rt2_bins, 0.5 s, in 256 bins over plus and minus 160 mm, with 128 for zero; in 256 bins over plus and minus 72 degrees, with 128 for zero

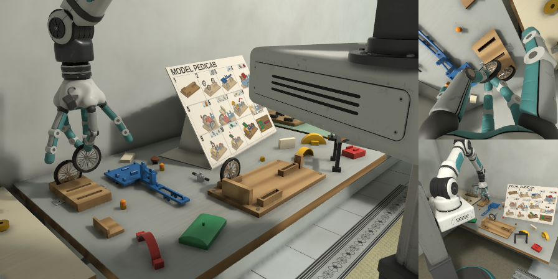R 525 423 122, -1 0 -100, 93 36 -1, 3, tips 0 -10 145, 92 -29 144, 6 8 146, -5 8 146, -93 -30 144. Base. Camera -290 477 388, 87 -38 -31, -40 -92 0

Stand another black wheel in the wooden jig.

0 110 40 149 127 132 128 225 128 128 128 128 128 128 128 128 128 128 128 128 129 128 129 128 128 128
